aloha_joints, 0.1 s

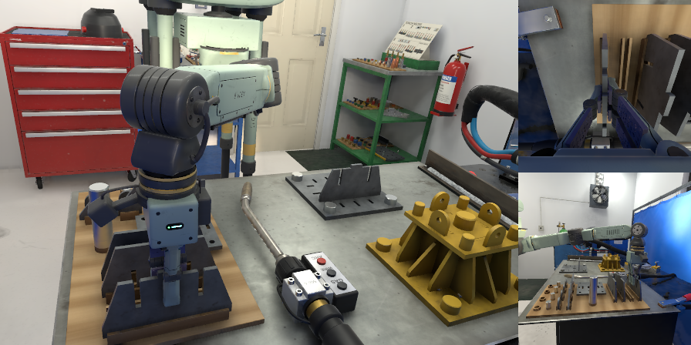R joints 1 103 97 41 76 96 49, 866 -253 85, 0 0 -100, -100 1 0, 6. Torso joints 592. Base. Camera 1265 -314 432, -84 36 -40, 36 93 8
[0.019, 1.801, 1.695, 0.709, 1.325, 1.668, 0.854, 0.05, 0.592, 0.000, 0.000, 0.000]

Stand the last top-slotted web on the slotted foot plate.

[0.021, 1.808, 1.693, 0.702, 1.323, 1.676, 0.858, 0.00, 0.592, 0.000, 0.000, 0.000]
